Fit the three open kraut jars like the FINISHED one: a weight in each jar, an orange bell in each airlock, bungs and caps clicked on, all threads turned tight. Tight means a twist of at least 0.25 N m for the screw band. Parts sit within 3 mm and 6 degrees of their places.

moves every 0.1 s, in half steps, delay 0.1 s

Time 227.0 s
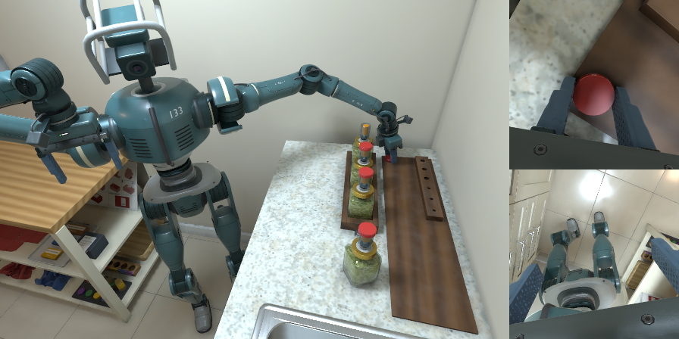C538 R397594380501600500404500471110e323555390 L613689490522598503511501401039e535605509

L500438500
L500414500
L500402500e487490524
L498396501
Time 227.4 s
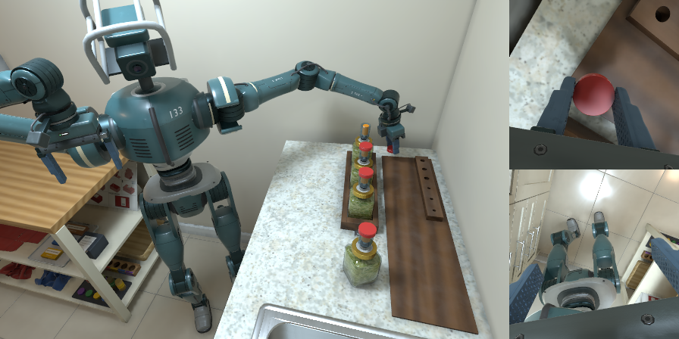C538 R397594380501600500404500471110e323555390 L613675490522597503511501401039e533603512

L494396499
L482398495500500497500
L468402493501500494500
L450412491500500490500e462484546
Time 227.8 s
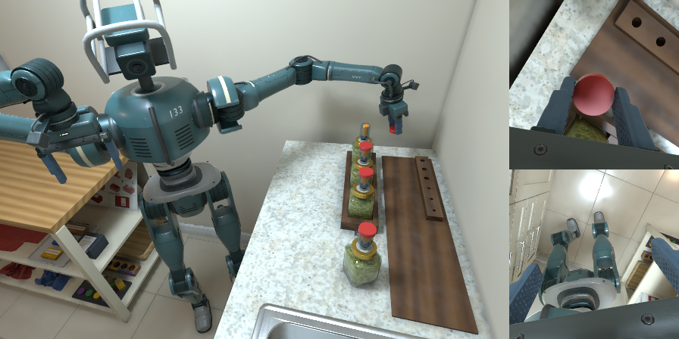C538 R397594380500600500404500471110e323555389 L611653489524597503510501401039e530600517

L435426487501500487500e455488551
L421442485502500486500e449488553
L413456480501500484500e443494555
L414474482500502486500
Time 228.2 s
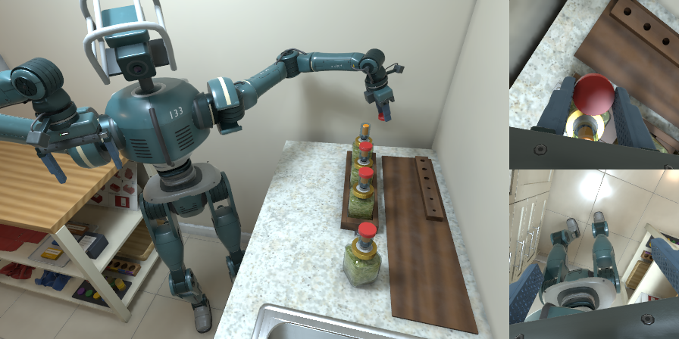C538 R397594380500600500404500471110e323555390 L596638487534594505510501401039e520596528

L425490484499502488500
L448510488500500493500
L470524492500500497500
L488522496
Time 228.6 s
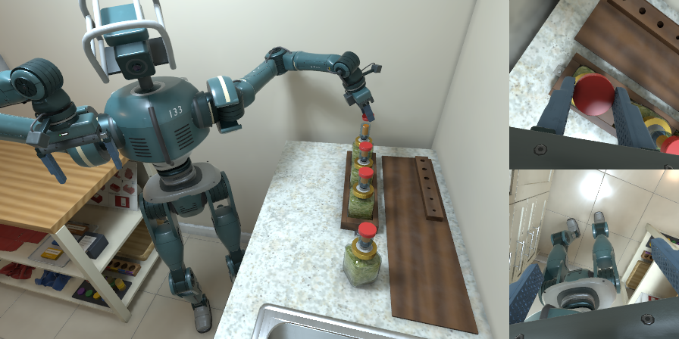C538 R396594380501600500404500471110e323555389 L583637484541591505510501401039e510596536

hold
hold
hold
L497508500
L494516499
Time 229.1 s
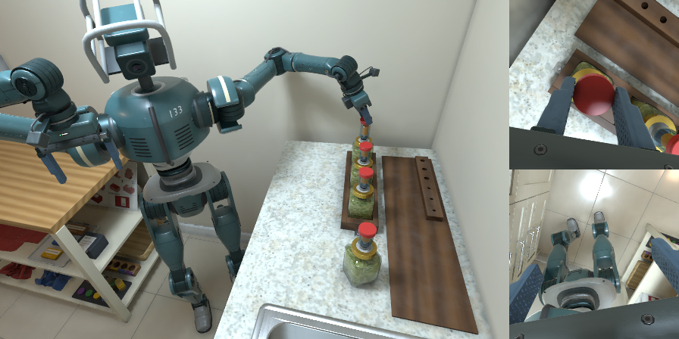C538 R397594380501600500404500471110e323555389 L582639484541591505510501400039e509596537

L496516501
L498510501
L503504500
L506502501
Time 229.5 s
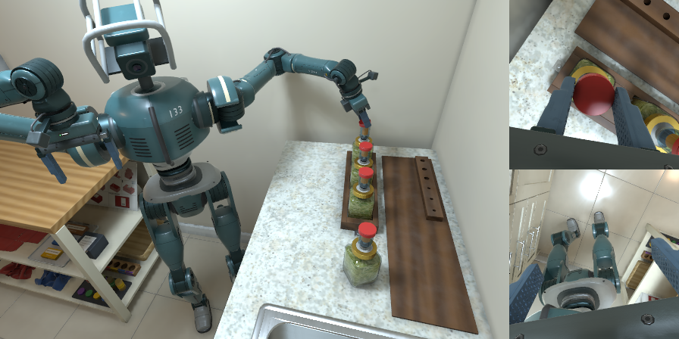C538 R397594380501600500404500471110e323555389 L581641484541591505510501400039e509596537

L507500500
L507500500
L506502501500500510500
L503504500498500521500
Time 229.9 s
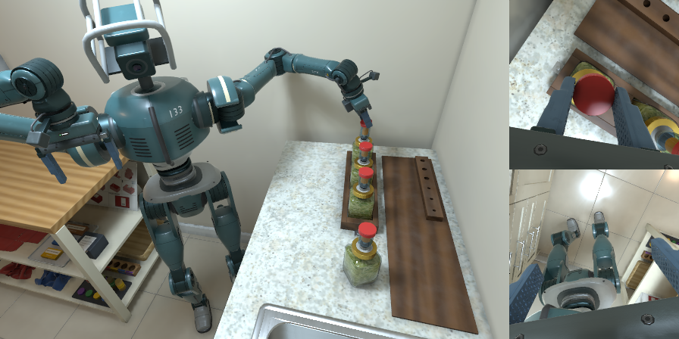C538 R397594380501600500404500471110e323555389 L582642484541591505510501400039e510596537

L502506499497500527500e526506482
L500506500497500527500
L497504500500500517500
L494502499
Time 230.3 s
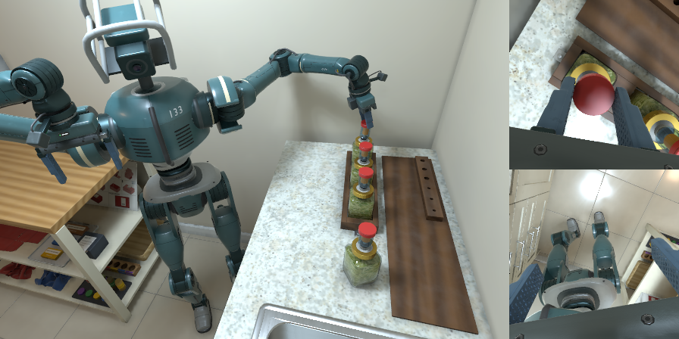C538 R397594380501600500404500471110e323555389 L583643484525597503510501400039e514597533

L496502501500500500500
hold
hold
hold
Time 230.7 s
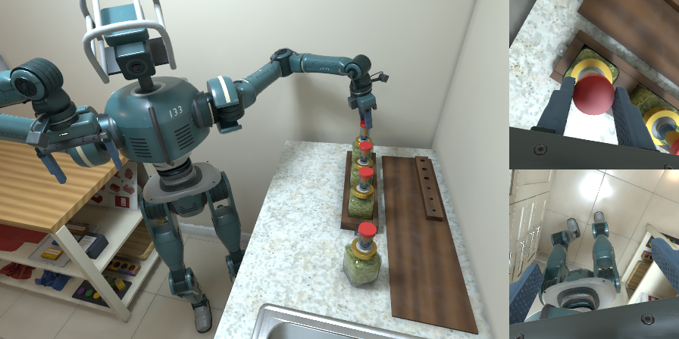C538 R397594380501600500404500471110e323555390 L582643484522597503510501400039e515596533

L500506500
L500512500
L500516500
L500518500
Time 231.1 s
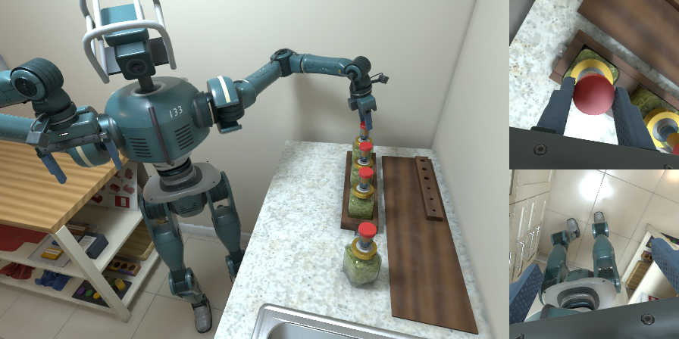C538 R396594380501600500404500471110e323555390 L582644484522597503510501400039e515597533

L500524500
L500526500
L502526499
L502524499
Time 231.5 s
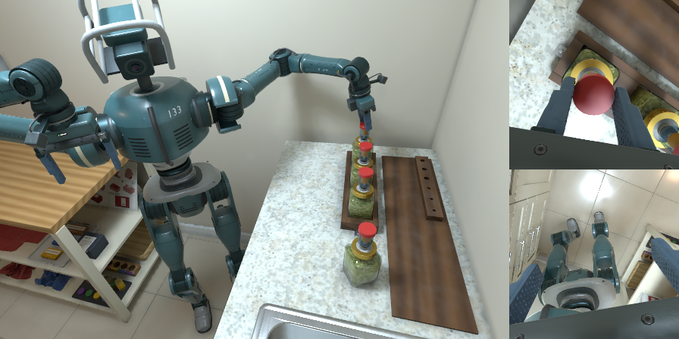C538 R396594380501600500404501471110e323555389 L582644484524597503510501400039e514596533

L502514499
L502504499
L502502499
hold
hold
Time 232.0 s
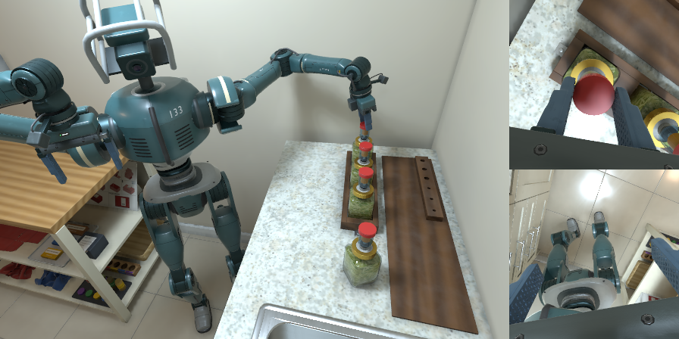C538 R397594380501600500404500471110e323555389 L582644484522597503510501400039e515596533

hold
L502502499500500500510
hold
hold
